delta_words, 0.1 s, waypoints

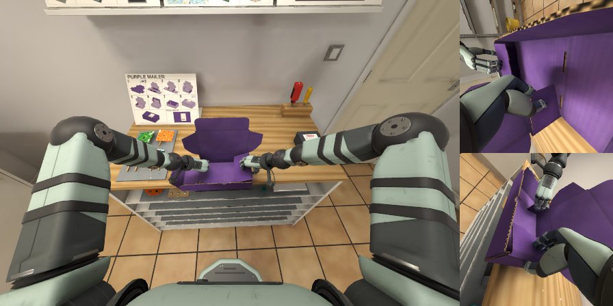R 88 593 391, -1 99 17, -89 -9 45, 34, tips 13 21 103, 17 67 105, 3 69 104, -11 70 102. L -133 627 442, -4 76 65, -97 -18 14, 0, tips 17 -33 104, 17 -44 106, 4 -39 102, -10 -37 100. Base. Head 0 50. Camera 1520, 0 77 64, 100 0 0

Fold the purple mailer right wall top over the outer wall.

R left 1 down 5 away 5 tipnear 5 ccw 13 open 6t500492501i501499500m500498501r500498500 L down 10 near 3 tipnear 1 open 1t501467481i499521489m500503499r500500500 B501500500 E501500
